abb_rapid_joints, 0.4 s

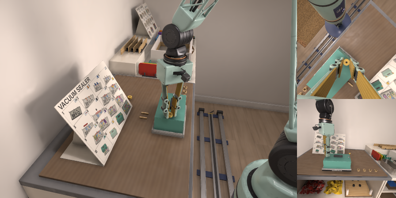R joints 31 13 136 0 31 -156, 434 -243 141, -1 0 -100, 82 57 0, 25. Torso joints 69. Base. Camera 383 480 674, 17 -82 -55, -98 -22 2
MoveAbsJ [31.1,13.3,135.7,-0.1,31.4,-155.8], vmax, fine, tool0;
g_MoveTo 25.2;
Set_torso [68.9];
Set_base [0.0,0.0,0.0];

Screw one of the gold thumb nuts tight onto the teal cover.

MoveAbsJ [31.0,13.2,136.0,0.0,30.8,-116.7], vmax, fine, tool0;
g_MoveTo 22.0;
Set_base [0.0,-0.1,0.0];
